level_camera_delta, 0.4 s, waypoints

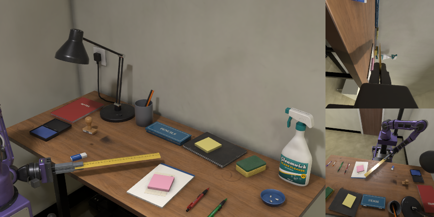R -310 862 1267, 97 1 23, 1 -100 0, 2. Camera 912, -1 45 89, 100 2 0

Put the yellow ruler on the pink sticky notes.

R626498440499500504498
